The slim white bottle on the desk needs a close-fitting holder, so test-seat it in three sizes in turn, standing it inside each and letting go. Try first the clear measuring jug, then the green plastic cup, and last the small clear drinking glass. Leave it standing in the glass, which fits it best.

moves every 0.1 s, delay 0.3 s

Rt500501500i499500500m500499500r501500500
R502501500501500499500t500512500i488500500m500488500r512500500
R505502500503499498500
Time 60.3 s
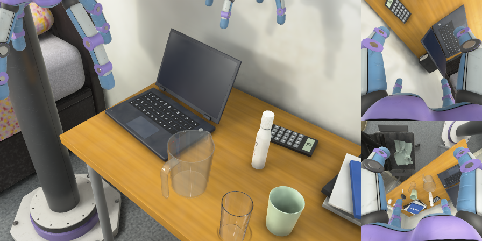C539 R453571377500600500556500583195t500390679i609500679m500609679r391500679 L547590484500600500444500417195t500610679i610500679m500390679r390500679

R512504499506498496500t500510499i489500499m500489499r511500499
R519507499509497493500t500506499i490500499m500490499r510500499
R525509499511497490500t500505500i489500500m500489500r511500500
R529510497513497488500t500506500i488500500m500488500r512500500
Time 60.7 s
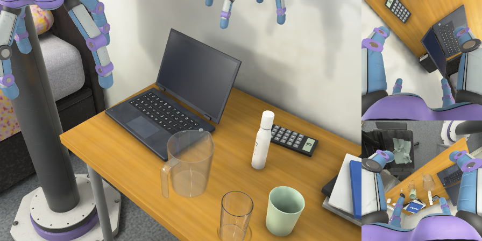C539 R455572377502600503555496584176t500402679i598500679m500598679r402500679 L547590484500600500444500417195t500610679i610500679m500390679r390500679

R531511497514497487500t500507500i487500500m500487500r513500500
R532511498514497486500t500508500i488500500m500488500r512500500
R532510498513497486500t500508500i488500500m500488500r512500500
R531510499513497485500t500509500i488500500m500488500r512500500
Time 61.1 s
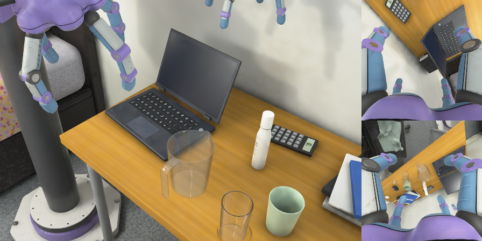C539 R466576377516597521549474583155t500409679i584500679m500584679r416500679 L547590484500600500444500417195t500610679i610500679m500390679r390500679

R529510499513498485500t500509500i488500500m500488500r512500500
R528511499513498485500t500510500i488500500m500488500r512500500
R527510499512499485500t500510500i488500500m500488500r512500500
R526510500512499484500t500511500i488500500m500488500r512500500
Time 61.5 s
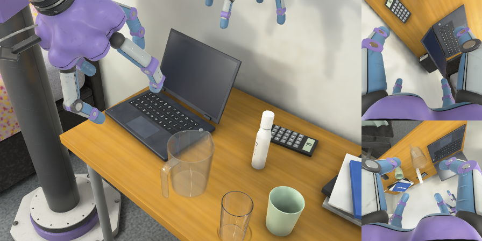C539 R479580377533585540537449578129t500420679i569500679m500569679r431500679 L547590485500600500444500417195t500610679i610500679m500390679r390500679

R524511501512500484500t500512500i488500500m500488500r512500500
R521511501512501485500t500512500i490500500m500490500r510500500
R518510501511502484500t500512500i495500500m500495500r505500500
R517511500511502484500t500512500i497500500m500497500r503500500
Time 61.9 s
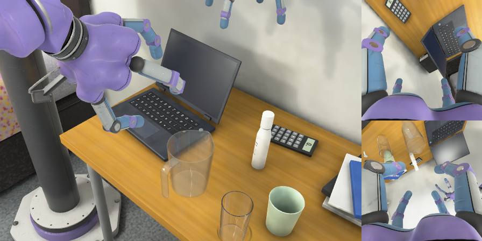C539 R490584377548567556522429567102t500434679i555500679m500555679r445500679 L547590484500600500444500417195t500610679i610500679m500390679r390500679

R516512501511503484500t500502500i495500499m500495499r505500499
R515512503511504484500t500510497i480500494m500480494r520500494
R514511503510505484500t500503499i496500499m500496499r504500499
R513510504510506484500t500513497i487500496m500487496r513500496
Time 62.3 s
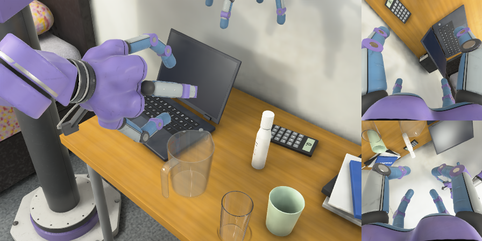C539 R498587378562545565505416553079t500449679i548500679m500548679r452500679 L547590485500600500444500417195t500610679i610500679m500390679r390500679

R513509505510507484500t500499502i511500503m500511503r489500503
R513509505509509484500t500498502
R513508507508511485500
R513508508507513487500
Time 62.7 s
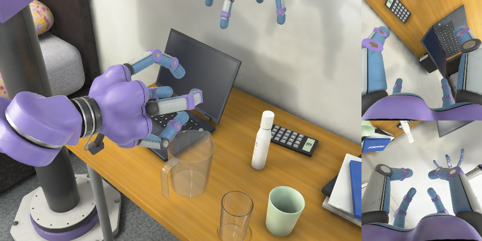C539 R504591380574519565488409540057t500458676i535500675m500535675r465500675 L547590484500600500444500417195t500610679i610500679m500390679r390500679

R513506510506514488500
R514506512505516490500
R515505514504518492500
R515504516502519495500
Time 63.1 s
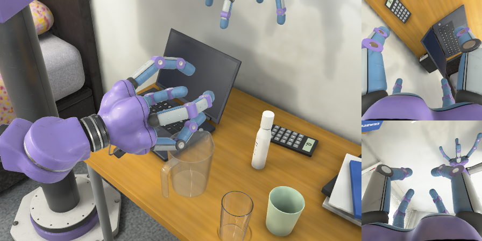C539 R510593383585495553475409533073t500454679i546500678m500546679r454500679 L547590484500600500444500417195t500610679i610500679m500390679r390500679

R514505517501519499500
R514505518500519502500
R513504517498519504500
R513505517496518506500
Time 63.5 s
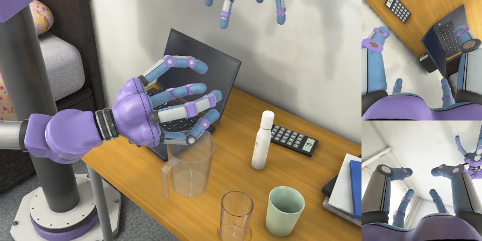C539 R517595388594484529474410535073t500454679i547500679m500547679r453500679 L547590484500600500444500417195t500610679i610500679m500390679r390500679

R513507516496516509500
R514509516496514512500
R516510515496512515500
R518512516496509517500
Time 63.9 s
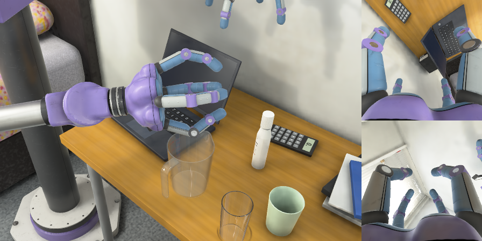C539 R522598394600491503490410543074t500453679i547500679m500547679r453500679 L547590484500600500444500417195t500610679i610500679m500390679r390500679

R520513517496505518500
R521513518496502519500
R521513519497500520500
R521512519498498520500
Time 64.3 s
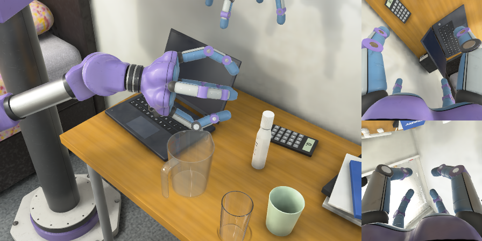C539 R530603400599512488516414549074t500453679i547500679m500547679r453500679 L547590484500600500444500417195t500610679i610500679m500390679r390500679

R521511518498496520500
R520511517498495519500
R520511516498494519500
R520511515498494519500
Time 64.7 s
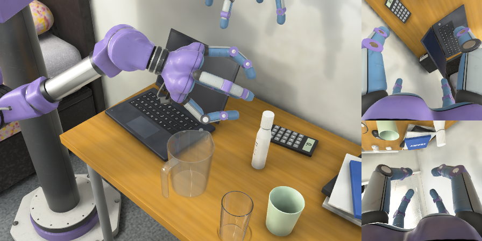C539 R538610408592538488538424553074t500453679i547500679m500547679r453500679 L547590485500600500444500417195t500610679i610500679m500390679r390500679

R520510514498493519500
R519511513498493519500
R519511512498494519500
R519511513498494519500
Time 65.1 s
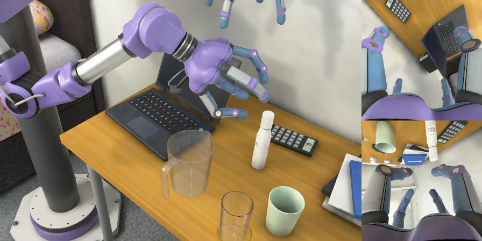C539 R546615415579561494552439560074t500453679i547500679m500547679r453500679 L547590484500600500444500417195t500610679i610500679m500390679r390500679

R517510514499493518500
R513508514499493516500
R509505512499495513500
R506502508499497508500
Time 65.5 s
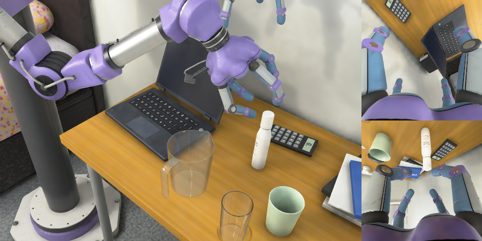C539 R554621421560580499560456567074t500453679i547500679m500547679r453500679 L547590485500600500444500417195t500610679i610500679m500390679r390500679

R503501504499498504500
hold
R500500501
hold
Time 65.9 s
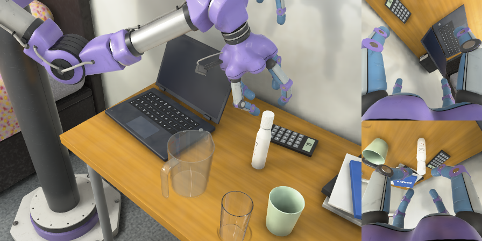C539 R557623426546589501561467572074t500453679i547500679m500547679r453500679 L547590484500600500444500417195t500610679i610500679m500390679r390500679

hold
R502505499t500505500i496500500m500496500r504500500
R505511498
R508520498t500505500i496500500m500496500r504500500
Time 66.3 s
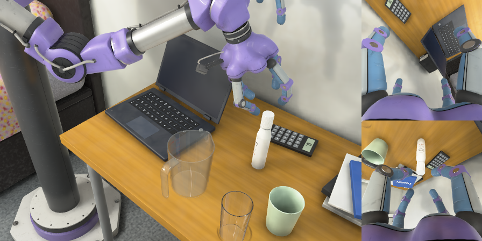C539 R557623426546589501561468572074t500453679i547500679m500547679r453500679 L547590484500600500444500417195t500610679i610500679m500390679r390500679

R508527498501500501500t500504500i496500500m500496500r504500500
R505529499i496500500m500496500r504500500
R502526499t500504499i495500499m500495499r505500499
R500520500t500501500i498500500m500498500r502500500
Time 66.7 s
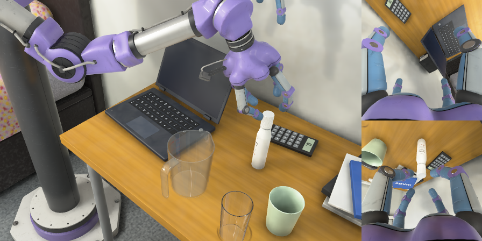C539 R559629426545589501561468572064t500459679i543500679m500543679r457500679 L547590484500600500444500417195t500610679i610500679m500390679r390500679

R500512500t500504498i495500498m500495498r505500498
R500506501t500499501i500500501m500500501r500500501
Rt500498501
hold
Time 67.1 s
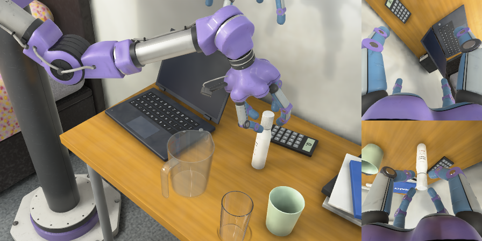C539 R560639425545589502561468572057t500462678i538500678m500538678r462500678 L547590484500600500444500417195t500610679i610500679m500390679r390500679

Rt500505500i495500500m500495500r505500500
hold
Rt500506500i495500500m500495500r505500500
Rt500505500i495500500m500495500r505500500
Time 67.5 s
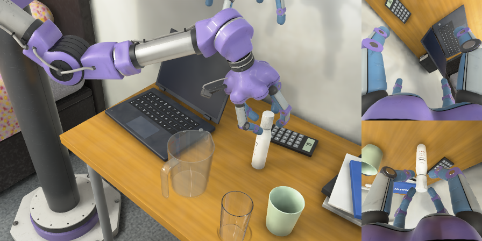C539 R560640425545589502561468572057t500461679i538500679m500538679r462500679 L547590484500600500444500417195t500610679i610500679m500390679r390500679

Rt500505500i495500500m500495500r505500500
Rt500505500i495500500m500495500r505500500
Rt500505500i495500500m500495500r505500500
Rt500505500i495500500m500495500r505500500
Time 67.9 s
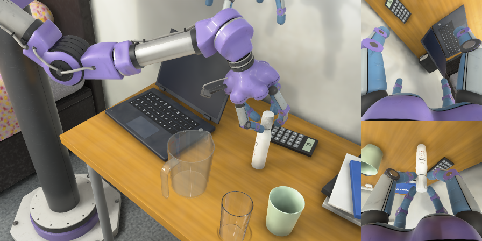C539 R560640425545589502561468572043t500469679i532500679m500532679r468500679 L547590484500600500444500417195t500610679i610500679m500390679r390500679

Rt500505500i495500500m500494500r506500500
Rt500505500i494500500m500494500r506500500
Rt500500499i494500500m500499500r501500500
Rt500504498i496500498m500495497r505500497
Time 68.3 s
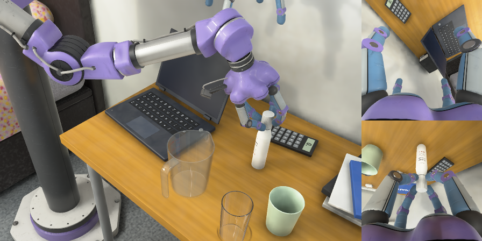C539 R560640425545589502561468572031t500476679i526500679m500526679r474500679 L547590484500600500444500417195t500610679i610500679m500390679r390500679

Rt500509495i490500494m500487493r512500493
Rt500511495i487500492m500484492r517500492
Rr515500493
hold
hold
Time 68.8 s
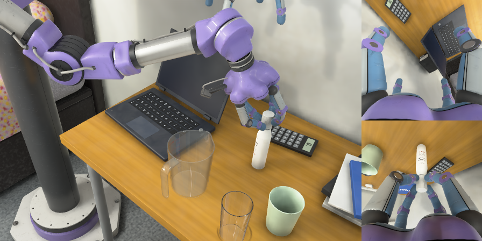C539 R560640425545589502561468572027t500477679i523500679m500524679r476500679 L547590484500600500444500417195t500610679i610500679m500390679r390500679

R500494500
R500486500499500501500
R501472500499500504500t500510495i486500493m499485493r515500493
R501460500500500505500t500511495i485501492m499484492r516500492
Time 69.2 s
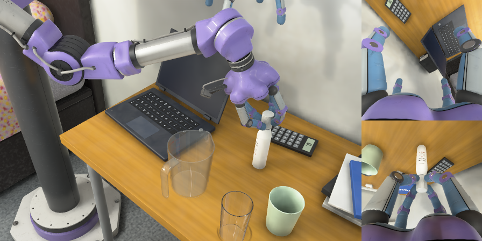C539 R560640425545589502561468572026t500478679i522500679m500524679r477500679 L547590484500600500444500417195t500610679i610500679m500390679r390500679

R498450499500500504500t500512494i483501491m499482491r518500491
R493446498t500514493i481501490m499481490r520500490
R487445495
R479448491
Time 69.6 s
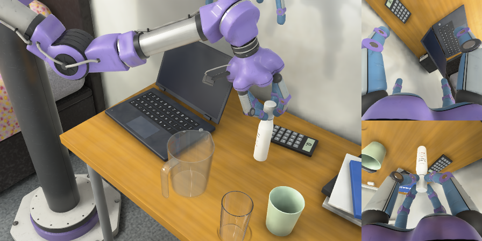C539 R560630425541591501563471572026t500478679i522500679m500523679r477500679 L547590484500600500444500417195t500610679i610500679m500390679r390500679

R469457488
R460465486500500500500
R453478482500500498500
R448488480500500496500
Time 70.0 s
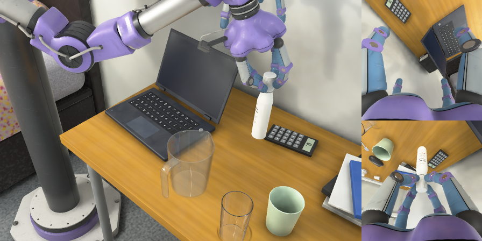C539 R555608423540592501563472572025t500478679i522500679m500523679r477500679 L547590484500600500444500417195t500610679i610500679m500390679r390500679

R446496479501500496500
R446500480501500496500
R449503482501499497500
R455505484
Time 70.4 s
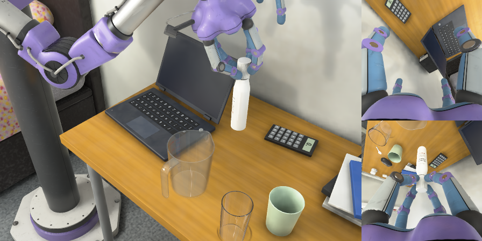C539 R536597416544590500562469572025t500478679i522500679m500523679r477500679 L547590484500600500444500417195t500610679i610500679m500390679r390500679

R469507489
R482508493
R492505497
R497502498500500501500
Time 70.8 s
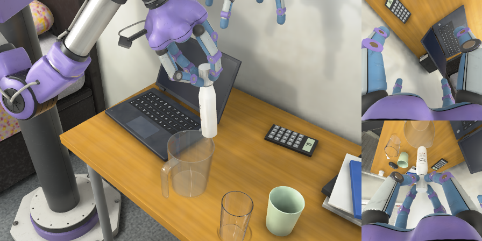C539 R515597409550587500560465572025t500478679i522500679m500523679r477500679 L547590484500600500444500417195t500610679i610500679m500390679r390500679

hold
hold
R499504500i481500489m498481490r519500489
R499510500
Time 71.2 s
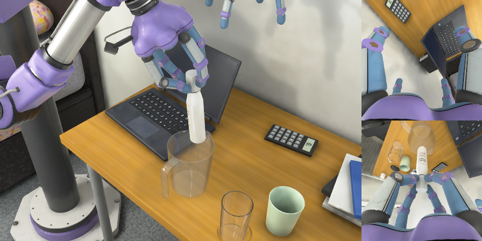C539 R510599407549587501560466572025t500478679i522500679m500523679r477500679 L547590484500600500444500417195t500610679i610500679m500390679r390500679

R499520500500500502500
R500528500500500503500
R501535500500500505500
R502538500499500505500
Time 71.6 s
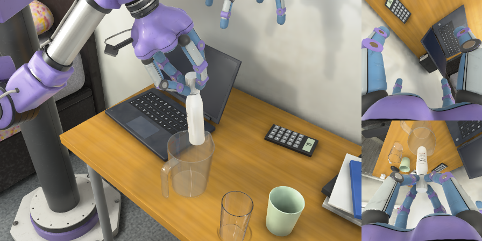C539 R510601407549587501560466572025t500478679i522500679m500523679r477500679 L547590484500600500444500417195t500610679i610500679m500390679r390500679

R502540500499500505500
R501540500500500503500
R500539500
R499536500
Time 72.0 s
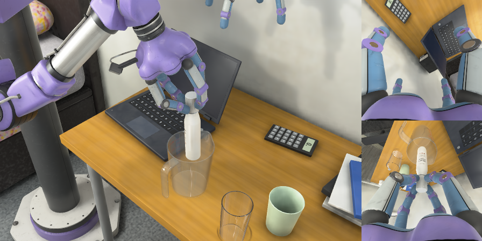C539 R510616407543590500562470572025t500478679i522500679m500523679r477500679 L547590484500600500444500417195t500610679i610500679m500390679r390500679

R499529500
R500521500
R500514500
R500508500
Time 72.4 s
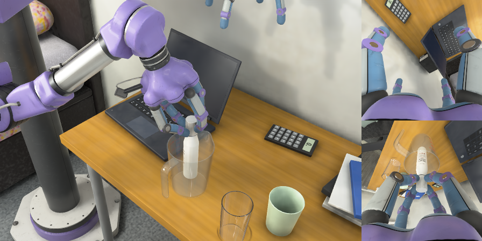C539 R510632407540592501563472572025t500478679i522500679m500523679r477500679 L547590484500600500444500417195t500610679i610500679m500390679r390500679

R499503500
R499501500
hold
Rm497482491r519500490
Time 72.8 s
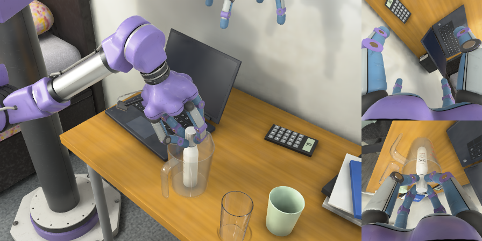C539 R510639407540592501563472572025t500478679i522500679m500523679r477500679 L547590484500600500444500417195t500610679i610500679m500390679r390500679

R500501500t500510495i486500493m498486494r515500493
Rt500503498i495500498m499495498r505500498
Rt500499500i501500500m500501500r499500500
Rt500497500i503500500m500503500r497500500
Rt500495500i505500500m500504500r496500500
Rt500482499i517500499m500517499r483500499
Rt500478500i522500500m500521500r478500500
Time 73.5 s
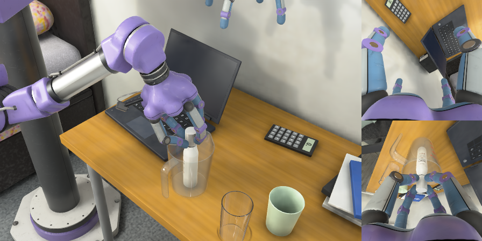C539 R510639407540591500563472572029t500477679i524500679m500525679r475500679 L547590484500600500444500417195t500610679i610500679m500390679r390500679

Rm500517500r483500500
hold
hold
Ri501500500
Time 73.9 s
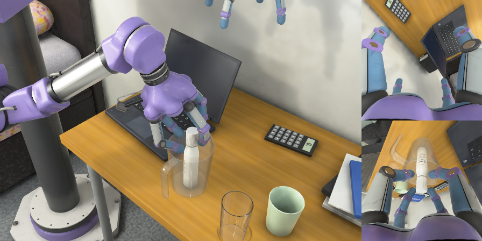C539 R510640407540592500563472572065t500457679i541500678m500542679r458500679 L547590484500600500444500417195t500610679i610500679m500390679r390500679

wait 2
R501500500500500498500
R501499500500500496500
R500499500500500495500
R500498500500500495500
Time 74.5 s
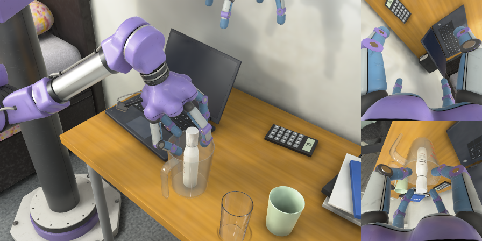C539 R510640407541591500563472572074t500453679i547500679m500547679r453500679 L547590484500600500444500417195t500610679i610500679m500390679r390500679

R501499500501500497500
R501500500
hold
Rt500505500i495500500m500495500r505500500
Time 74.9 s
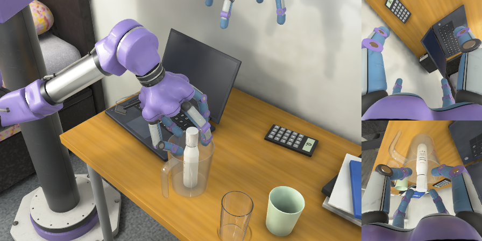C539 R510639407546589500561468572074t500453679i547500679m500547679r453500679 L547590484500600500444500417195t500610679i610500679m500390679r390500679

hold
Rt500505500i495500500m500495500r505500500
Rt500505500i495500500m500495500r505500500
Rt500505500i495500500m500495500r505500500
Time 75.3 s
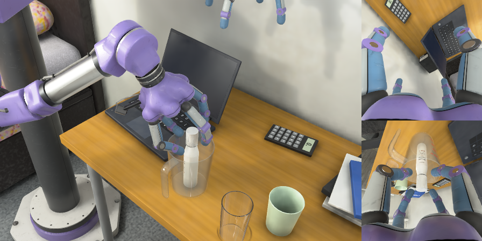C539 R511639407547588501561467572070t500456679i545500679m500545679r456500679 L547590484500600500444500417195t500610679i610500679m500390679r390500679

Rt500505500i495500500m500495500r505500500
Rt500505500i495500500m500495500r505500500
Rt500505500i495500500m500495500r505500500
Rt500505500i495500500m500495500r505500500
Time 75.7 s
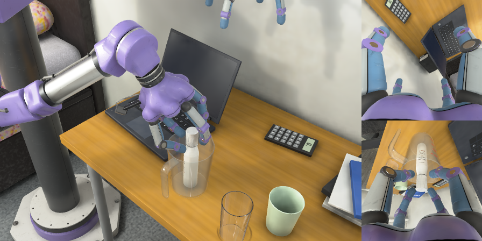C539 R511639407547588501561467572057t500462679i539500679m500539679r462500679 L547590484500600500444500417195t500610679i610500679m500390679r390500679

Rt500505500i495500500m500495500r505500500
Rt500505500i495500500m500495500r505500500
Rt500505500i495500500m500494500r505500500
Rt500505500i495500500m500494500r506500500
